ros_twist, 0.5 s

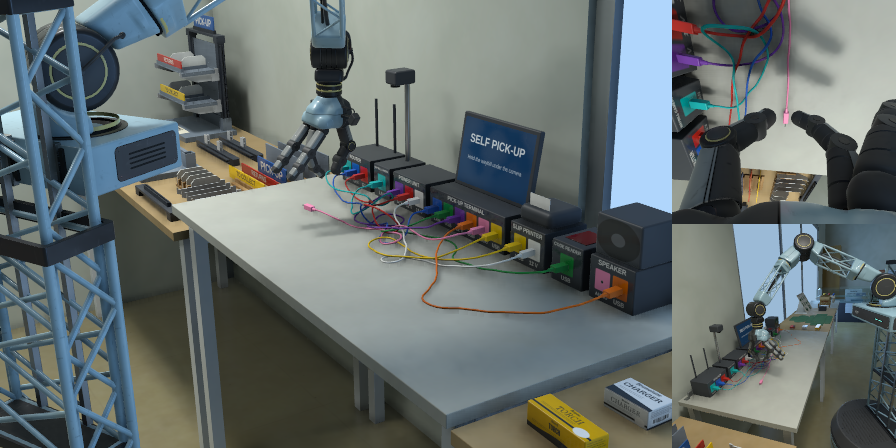R 766 -13 121, 0 7 -100, -94 34 2, 20, tips 0 -23 176, 30 123 159, 0 20 178, -30 125 157. Base. Camera -932 -1194 705, 78 53 -33, 55 -83 -4

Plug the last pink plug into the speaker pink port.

twist: {linear: {x: 0.009, y: 0.094, z: -0.087}, angular: {x: -0.01, y: -0.03, z: 0.40}}
gripper: {position: 0.020}
thumb: {thumb_x: 0.000, thumb_y: 0.000, thumb_z: 0.000}
index: {index_x: 0.000, index_y: 0.000, index_z: 0.000}
middle: {middle_x: 0.000, middle_y: 0.000, middle_z: 0.000}
ring: {ring_x: 0.000, ring_y: 0.000, ring_z: 0.000}
cmd_vel: {linear: {x: 0.000, y: 0.000}, angular: {z: 0.000}}
